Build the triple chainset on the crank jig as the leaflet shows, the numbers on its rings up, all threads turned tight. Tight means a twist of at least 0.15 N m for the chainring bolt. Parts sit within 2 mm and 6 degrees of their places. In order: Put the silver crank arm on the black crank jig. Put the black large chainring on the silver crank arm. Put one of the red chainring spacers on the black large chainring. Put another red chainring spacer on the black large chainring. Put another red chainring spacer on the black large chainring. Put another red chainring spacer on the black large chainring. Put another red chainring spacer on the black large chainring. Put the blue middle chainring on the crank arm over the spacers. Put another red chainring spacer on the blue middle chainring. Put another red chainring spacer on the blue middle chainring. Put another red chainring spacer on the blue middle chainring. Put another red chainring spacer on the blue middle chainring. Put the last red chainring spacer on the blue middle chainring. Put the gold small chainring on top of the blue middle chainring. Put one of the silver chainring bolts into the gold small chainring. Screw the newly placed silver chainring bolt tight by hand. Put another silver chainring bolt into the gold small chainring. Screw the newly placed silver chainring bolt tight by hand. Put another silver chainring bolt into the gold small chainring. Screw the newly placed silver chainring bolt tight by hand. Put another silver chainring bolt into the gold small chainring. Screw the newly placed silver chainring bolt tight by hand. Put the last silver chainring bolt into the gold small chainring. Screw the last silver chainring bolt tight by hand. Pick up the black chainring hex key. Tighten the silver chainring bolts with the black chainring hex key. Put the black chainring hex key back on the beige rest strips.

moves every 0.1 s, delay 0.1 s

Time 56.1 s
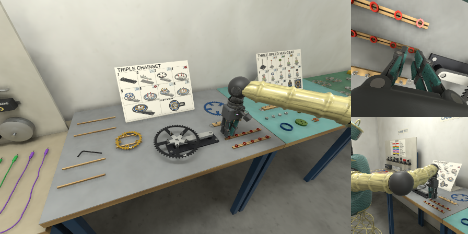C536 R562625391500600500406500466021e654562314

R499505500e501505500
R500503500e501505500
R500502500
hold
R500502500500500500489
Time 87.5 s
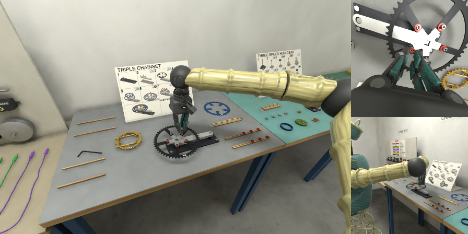C536 R504612385500600500406500466014e617552342

R500503501
R500503500
R500502500
hold
R500501500
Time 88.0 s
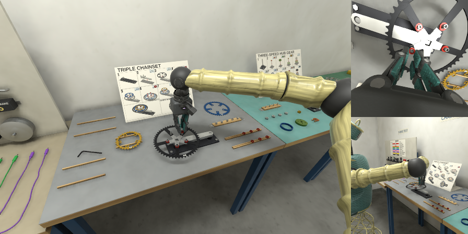C536 R504613386500600500406500466014e617552342

R500502500
R499504500
R499504500
R500504500
R500504500
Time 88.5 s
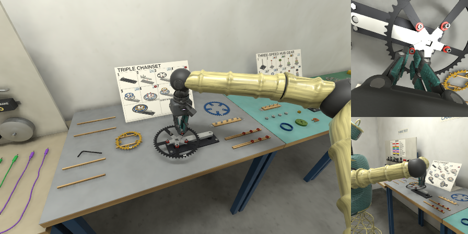C536 R504615386500600500406500466014e617552343

R500504500500500500510
R499502500500500500507
hold
hold
R500500499
hold
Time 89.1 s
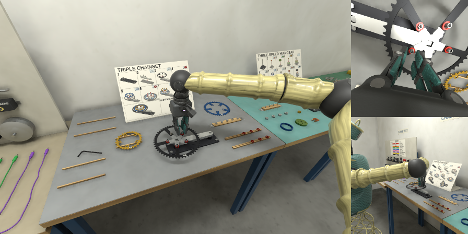C536 R504616386500600500406500466021e617553343

hold
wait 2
R500491500e501498499
R502481500e501494498
R511474502e508490493
R525473504e517489487
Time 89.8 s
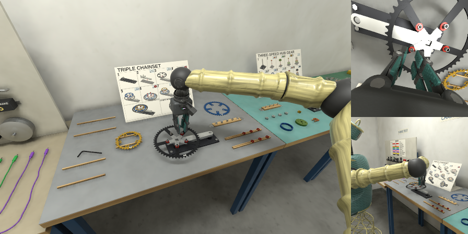C536 R505612386500600500406500466021e617552342

R543482507e530496480
R556493509e539504475
R562499511e541507472
R562500510e539507471
R562500510e536508471
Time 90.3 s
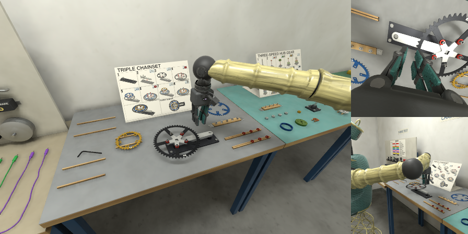C536 R528605390499600500406500466021e633551331

R562500510500500499503e533507471
R562500510e531508471
R562499510e529508471
R562501510e526508472
R557505510e522508475
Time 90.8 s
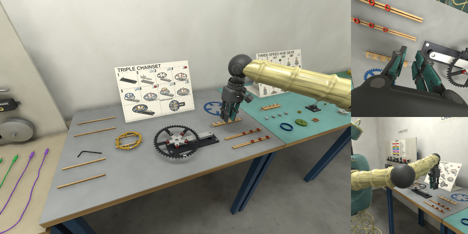C536 R563605396500600500406500466024e652556315

R543517508e516511482
R526529505e510513490
R512535502e507514494
R503533500e503513499
R499526500
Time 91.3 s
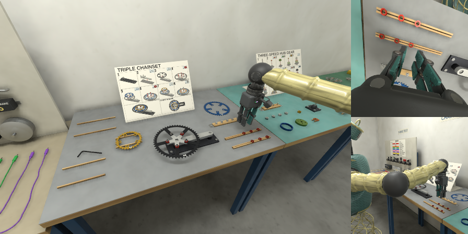C536 R583615399500600500406500466024e660562306

R498518500
R499508500
hold
hold
R499500500
